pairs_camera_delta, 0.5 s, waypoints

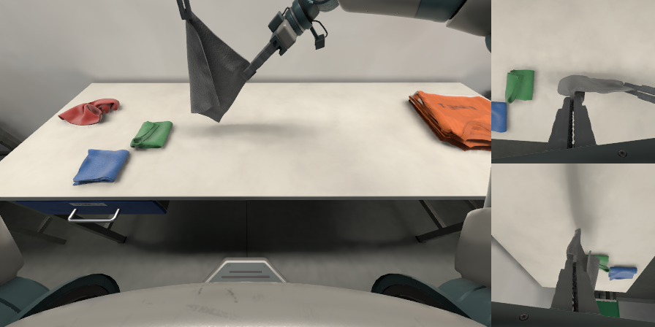R 11 -300 531, -66 33 68, -22 77 -59, 3. L -147 -372 401, 0 49 87, 98 -19 11, 4. Base. Head 0 52. Camera 1287, 0 -61 -79

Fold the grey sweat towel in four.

R: position x=+20 y=+0 z=-16 rotation rx=-1.6 ry=+4.1 rz=-7.2 grip=-3 | L: position x=-4 y=+10 z=+9 rotation rx=-1.1 ry=+9.9 rz=+16.1 grip=-4 | base forward=+0 left=+0 turn_left=+0.0
